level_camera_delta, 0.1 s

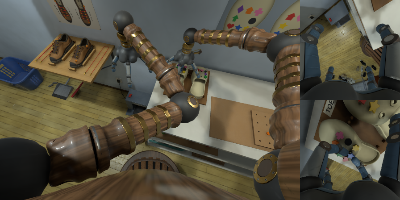R 224 751 665, -1 100 0, -47 0 -88, 20, tips 0 -20 163, 137 0 165, 0 20 163, -135 0 167. L -107 598 534, 0 100 0, 100 0 -4, 195, tips 0 110 179, 110 0 179, 0 -110 179, -110 0 179. Base. Camera 856, 0 88 48, 100 0 0

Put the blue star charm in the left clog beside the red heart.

R500504500500500499497t500501500i501500499m500498499r495500495 L500500500 B500500500
